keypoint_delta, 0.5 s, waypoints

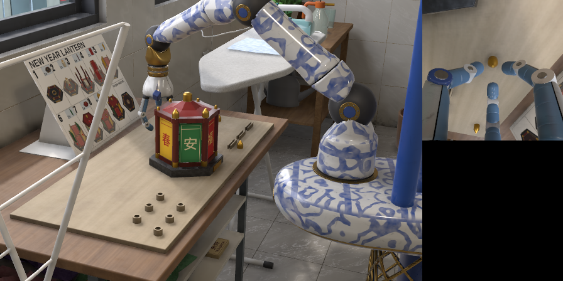R -136 607 1682, 0 100 -1, -89 0 46, 30, tips 0 -23 147, 20 12 147, -20 12 147. Base. Camera 671, 1 36 93, 100 -3 0

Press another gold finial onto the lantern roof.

R500512499504500498497500503t500501500i501501500m500500500 B500500500
